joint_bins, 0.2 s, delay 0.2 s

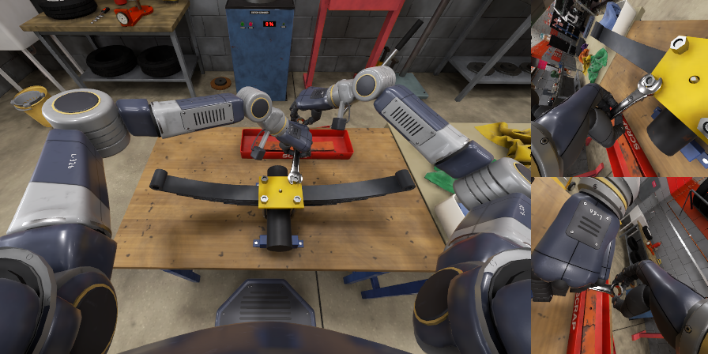R joints 42 75 -76 81 86 -55 -37, 610 -117 214, 29 4 -95, 41 90 16, 17, tips 14 35 122, 27 69 127, 6 65 127, -10 43 56, -22 42 51. L joints 14 88 -99 76 108 -43 -54, 513 -93 160, 28 -7 -96, 20 98 -1, 0, tips 16 -40 106, 19 -50 107, 7 -45 63, -10 -43 56, -22 -42 51. Torso joints 595. Base. Head 0 56. Camera 106 1 644, 56 0 -83, 0 -100 0

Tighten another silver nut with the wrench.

128 128 128 128 128 128 128 6 128 128 128 128 128 128 128 128 128 128 128 128 128 128 128 128 128 128 128 128 128 128 0 128 128 128 128 128 128 128 128 128 128 128 128 128 128 128 128 128 128 128 128 128
